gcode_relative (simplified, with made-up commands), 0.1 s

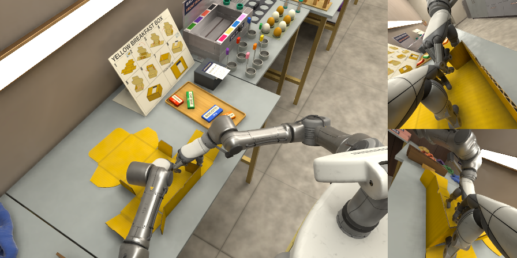R 591 -68 837, 11 21 -97, 45 86 24, 30, tips 14 17 123, 17 79 124, 7 48 80, -11 43 72. L 630 4 806, 0 -1 -100, -25 97 -1, 26, tips 15 -21 121, 17 -79 122, 6 -47 79, -11 -44 70. Base. Camera 108 433 1969, 41 -47 -78, -75 -66 0

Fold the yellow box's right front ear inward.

T1 G91 G1 X-6.3 Y7.9 Z0.2 A-0.1 B0.0 C2.7 S15.4
T1 M100 (thumb) -0.2 1.1 -0.3
T2 G91 G1 X0.0 Y0.0 Z0.0 A0.0 B0.0 C0.0 S26.5
